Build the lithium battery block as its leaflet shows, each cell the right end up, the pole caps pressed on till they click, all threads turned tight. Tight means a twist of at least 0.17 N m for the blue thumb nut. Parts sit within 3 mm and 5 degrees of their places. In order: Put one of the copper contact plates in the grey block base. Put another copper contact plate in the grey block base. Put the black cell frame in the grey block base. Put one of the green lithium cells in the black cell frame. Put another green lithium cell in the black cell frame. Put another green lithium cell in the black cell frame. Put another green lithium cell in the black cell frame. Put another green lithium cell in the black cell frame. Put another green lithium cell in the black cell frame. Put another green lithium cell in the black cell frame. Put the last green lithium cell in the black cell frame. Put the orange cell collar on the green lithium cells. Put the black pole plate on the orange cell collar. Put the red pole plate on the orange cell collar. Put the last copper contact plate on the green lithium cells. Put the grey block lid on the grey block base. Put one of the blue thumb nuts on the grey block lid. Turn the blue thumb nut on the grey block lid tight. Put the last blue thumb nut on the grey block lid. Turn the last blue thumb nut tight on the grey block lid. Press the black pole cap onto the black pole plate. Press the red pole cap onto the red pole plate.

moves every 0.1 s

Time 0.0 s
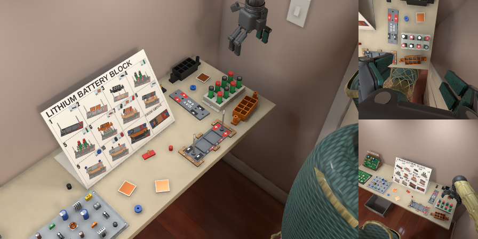C548 R559707528499600500583500556112e665612487

hold
B500500504
B500500514
B500500528
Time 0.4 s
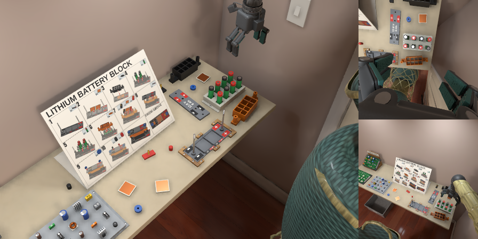C548 R555707526499600500581501558112e664612488

R498500499 B500500543
B500500554
R498500499 B500500563
B500500570
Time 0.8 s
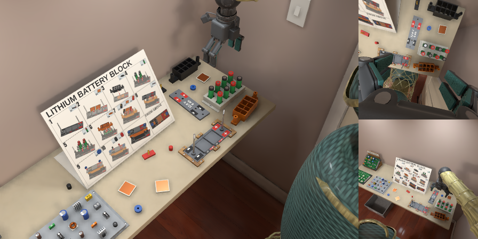C548 R531707512499600500570500571112e647612492

R499500499 B500500574
B500500575
B500500572
B500500566
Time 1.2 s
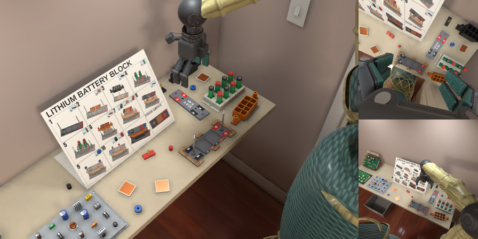C548 R506707489500600500553500585112e623612494

B500500558
B500500548
B500500534
R501499501 B500500520
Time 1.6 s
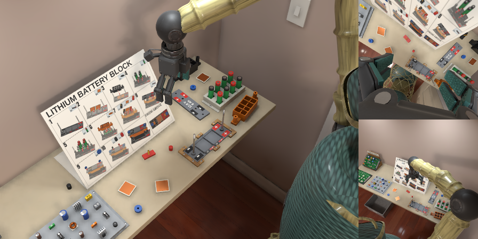C548 R493707472500600500542500591112e607612493

hold
R502500501
R501500501
R500500500
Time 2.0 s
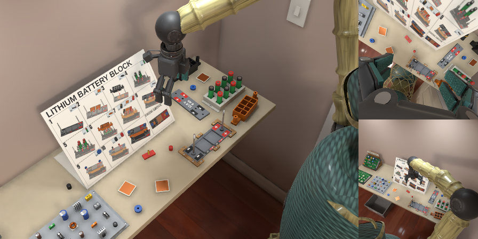C548 R493707472500600500542500591112e606612493

hold
hold
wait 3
Re498496501
R500501500e497492501
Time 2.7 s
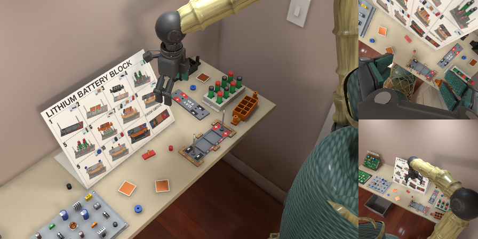C548 R493707472500600500542500591112e606611493

Re496490501
Re496489501
Re495487501
Re494485502
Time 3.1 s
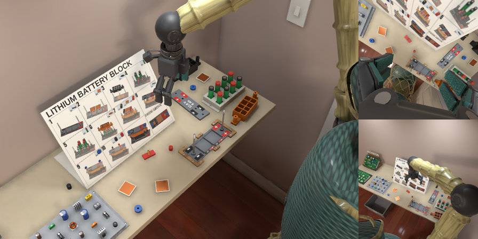C548 R493707472500600500542500591112e604607493

Re493484502
Re492483502
Re492482502
Re492481502
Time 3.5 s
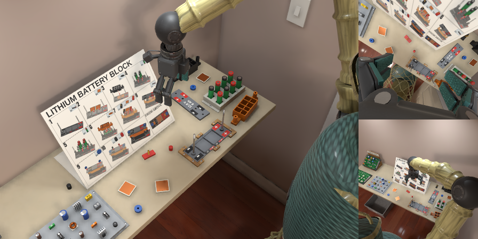C548 R493707472500600500542500591112e600599494

Re491482501
R501500499e491482501
Re491482501
Re491482501
